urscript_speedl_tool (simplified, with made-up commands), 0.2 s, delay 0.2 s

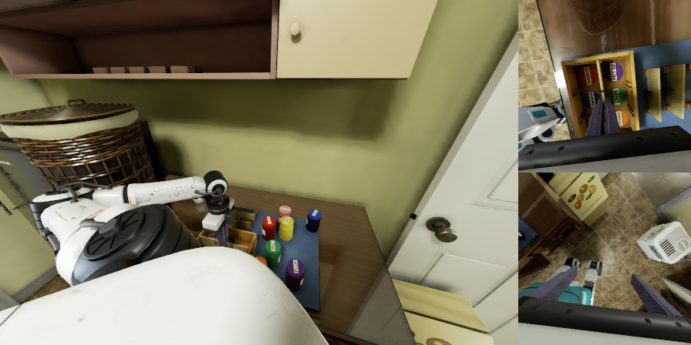R 303 190 -191, 0 100 0, 42 0 -91, 128. L -126 525 420, 0 100 1, 27 0 96, 3. Base. Head 65 29. Camera 582, 0 48 88, 100 0 0

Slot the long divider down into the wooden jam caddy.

right: speedl(in_tool([0.000, 0.000, 0.000, 0.00, 0.00, 0.00]), a=5)
right: rq_move(0)
left: speedl(in_tool([0.000, 0.000, 0.000, 0.00, 0.00, 0.00]), a=5)
left: rq_move(199)
set_base([0.000, 0.000, 0.00])
set_head([0.00, 0.00])
